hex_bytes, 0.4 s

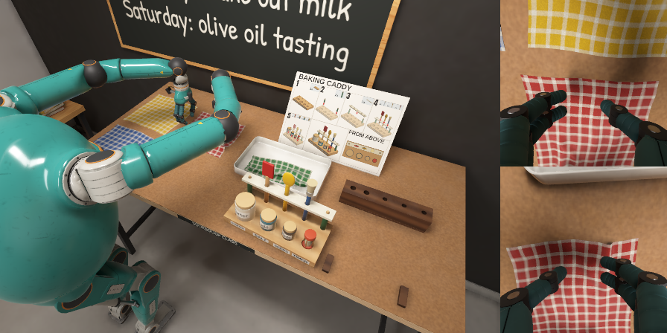R -107 767 964, -1 100 0, -46 -1 -89, 43, tips 0 -31 146, 12 30 147, -12 30 147. L -276 766 1057, 0 100 1, 47 -1 88, 43, tips 0 31 146, 12 -30 146, -12 -30 147. Base. Camera 828, 0 71 70, 100 0 0

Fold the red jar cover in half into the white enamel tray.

83A784914800800800A7F8008008008008008008008008007F087C91A800800800A79800800800800800800800800800800800800
